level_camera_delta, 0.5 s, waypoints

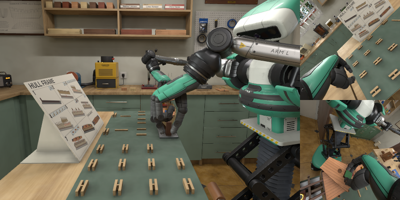R 75 185 1039, -1 100 1, 71 1 -71, 20, tips 16 29 124, 24 63 126, 6 64 125, -10 43 56, -22 42 51. L 43 162 468, 0 100 0, 99 0 -13, 4, tips 16 -33 124, 16 -60 125, 7 -44 74, -10 -40 66, -21 -39 59. Base. Camera 335, 0 19 98, 100 -1 0

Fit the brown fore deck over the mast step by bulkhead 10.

R499499556501446500485t501517495i499490497m500492497r500500500l501499501 L500500500t500500500i500500500m500500500r500500500l500500500
